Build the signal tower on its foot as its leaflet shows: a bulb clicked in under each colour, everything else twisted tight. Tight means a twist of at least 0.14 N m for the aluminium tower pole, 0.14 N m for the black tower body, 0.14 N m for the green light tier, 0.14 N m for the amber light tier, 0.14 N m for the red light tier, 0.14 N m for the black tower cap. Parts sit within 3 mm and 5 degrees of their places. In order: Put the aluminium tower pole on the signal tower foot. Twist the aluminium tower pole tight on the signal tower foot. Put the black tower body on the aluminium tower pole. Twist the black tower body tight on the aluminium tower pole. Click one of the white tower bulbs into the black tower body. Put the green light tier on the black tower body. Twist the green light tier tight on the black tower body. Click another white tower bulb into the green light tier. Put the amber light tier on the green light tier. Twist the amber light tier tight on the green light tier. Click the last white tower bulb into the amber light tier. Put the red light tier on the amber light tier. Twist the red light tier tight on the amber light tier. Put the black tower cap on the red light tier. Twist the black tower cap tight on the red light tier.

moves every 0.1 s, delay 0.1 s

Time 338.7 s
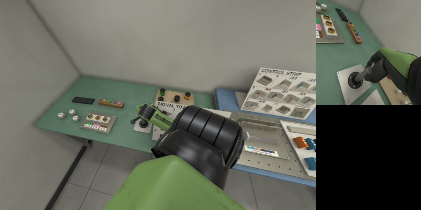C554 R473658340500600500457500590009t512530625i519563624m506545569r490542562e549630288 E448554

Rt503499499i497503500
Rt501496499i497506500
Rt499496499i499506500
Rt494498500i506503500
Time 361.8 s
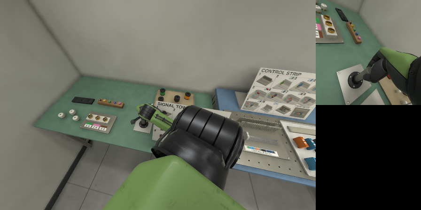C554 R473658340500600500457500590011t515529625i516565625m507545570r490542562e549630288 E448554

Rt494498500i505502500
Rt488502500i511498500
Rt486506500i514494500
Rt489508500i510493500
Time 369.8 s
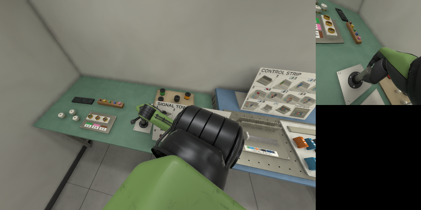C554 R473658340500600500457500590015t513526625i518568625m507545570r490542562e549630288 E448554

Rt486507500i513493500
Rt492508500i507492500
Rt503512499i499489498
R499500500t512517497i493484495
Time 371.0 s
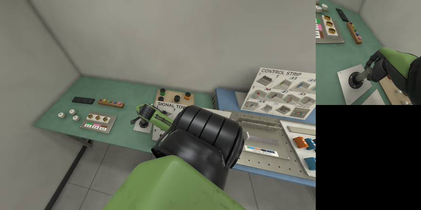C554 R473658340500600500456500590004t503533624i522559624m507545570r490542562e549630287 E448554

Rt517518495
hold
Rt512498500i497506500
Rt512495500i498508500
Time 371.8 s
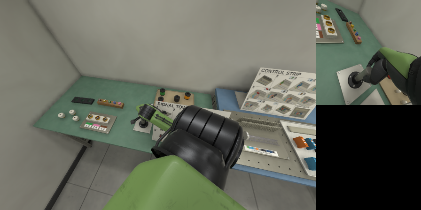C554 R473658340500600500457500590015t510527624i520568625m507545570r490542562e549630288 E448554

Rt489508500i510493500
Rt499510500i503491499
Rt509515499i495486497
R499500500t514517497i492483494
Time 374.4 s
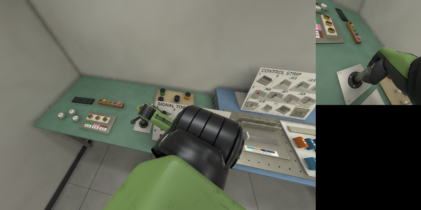C554 R473658340500600500457500590016t515526624i515569625m507544573r490540565e549630288 E448554

R500474499507495502500t500483500i500516500
R502468505510494503500
R504467513513494504500
R505465524515494504500t500498500
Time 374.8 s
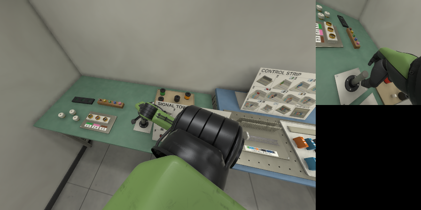C554 R473647342496599511451489587040t515509624i515584625m506543575r490540566e555626293 E448554

R506463533517494504500
R507465540517493504500
R509469545516493503500
R511476550513493501500
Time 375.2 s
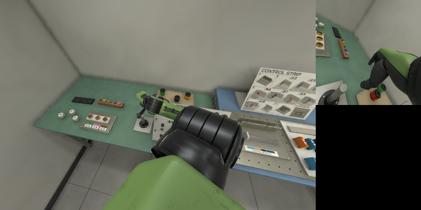C554 R476632357489594533445466576041t515508624i515585625m506543575r490540566e569607313 E448554

R511482553510492500500
R512491555506492498500
R514498555502492497500
R518508553498491495500
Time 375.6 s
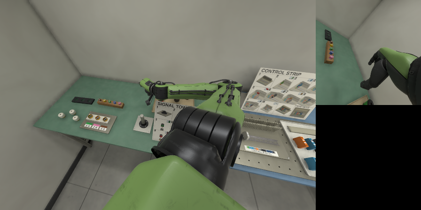C554 R481627379486589543436459565041t515508624i515585625m506543575r490540566e575572332 E448554

R524515548496491495500
R531523541493491495500
R538527533491491495500
R544527524489491495500
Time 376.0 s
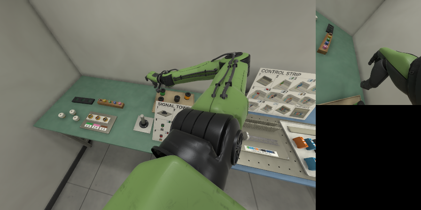C554 R493634398487593534425468559041t515508624i515585625m506543575r490540566e571557338 E448554

R548525517487492495500
R551522510487492495500
R553519504486493495500
R554515498486493496500
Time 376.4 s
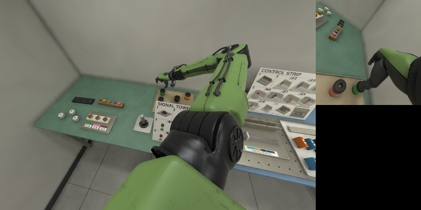C554 R513645404490598515417484553041t515508624i515585625m506543575r490540566e569554340 E448554

R554512494487494496500
R552509490488495496500
R546507488490496496500
R532505490493497497500
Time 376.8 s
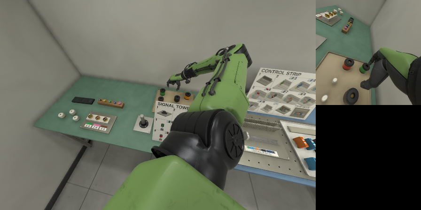C554 R536650401495600497412497548041t515508624i515585625m506543575r490540566e570555339 E448554

R518503493496498498500
R508501497498499498500
R503500499
hold
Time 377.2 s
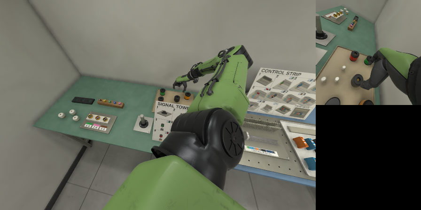C554 R543651398498600492411502546041t515508624i515585625m506543575r490540566e570555339 E448554

hold
R500502499
R500509499e500509500
R500518500e500518500
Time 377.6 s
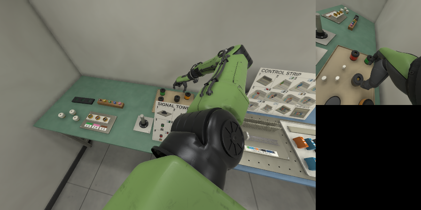C554 R543651398498600492411502546041t515508624i515585625m506543575r490540566e570555339 E448554

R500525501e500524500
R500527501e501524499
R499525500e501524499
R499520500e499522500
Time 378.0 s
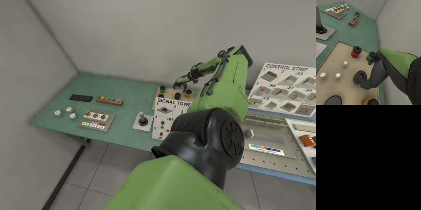C554 R543652398499600492411502546041t515508624i515585625m506543575r490540566e570556339 E448554

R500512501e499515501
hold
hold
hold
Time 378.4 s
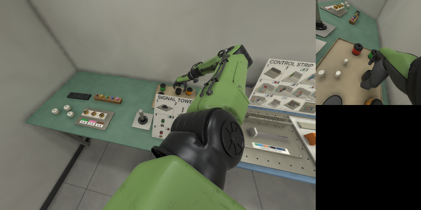C554 R543651398498600492411502546041t515508624i515585625m506543575r490540566e570555339 E448554

hold
hold
R501492511500504500500
R503482521500509500500
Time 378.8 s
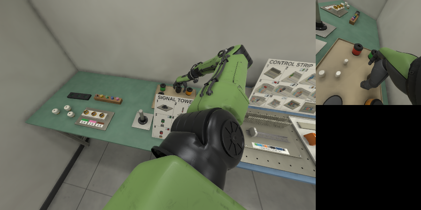C554 R543651398498600492411502546041t515508624i515585625m506543575r490540566e570555339 E448554

R504476528500511500500
R505476528501510500500
R503482521502507500500
R502490512502504500500
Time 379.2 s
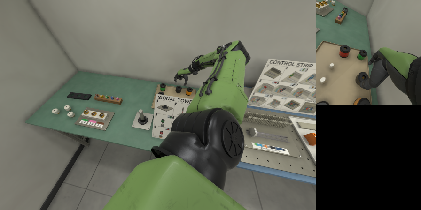C554 R545641410497600493420502559041t515508624i515585625m506543575r490540566e567552341 E448554

R501496506
R500498502
hold
R500500500
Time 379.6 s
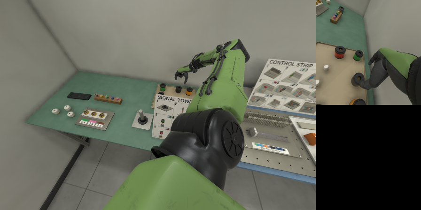C554 R545639412497600495420501561041t515508624i515585625m506543575r490540566e566552342 E448554

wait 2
R500502500
R500509500e499509501
R500517500e499517501
R500523500e500521500
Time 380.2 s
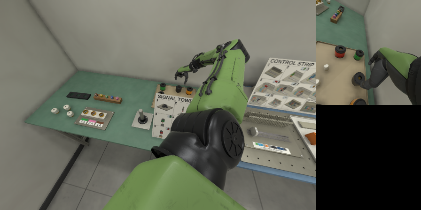C554 R545639412497600494420501560041t515508624i515585625m506543575r490540566e566552342 E448554

R500524500e500523500
R500521500e499521501
R500513500e499514501
hold
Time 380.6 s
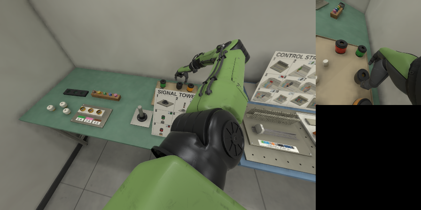C554 R545639412497600494420501560041t515508624i515585625m506543575r490540566e566552342 E448554

hold
hold
hold
hold
R500508500501504499500
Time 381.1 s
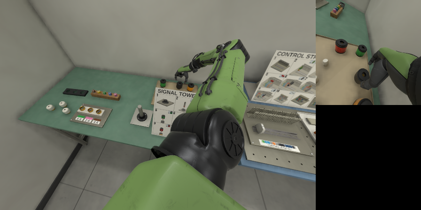C554 R545639412497600494420501560041t515508624i515585625m506543575r490540566e566552342 E448554

R500515499501509499500
R500520498502511499500
R500520499504511498500t500503500i500497500
R499515499504508498500t500505500i500494500m500500499
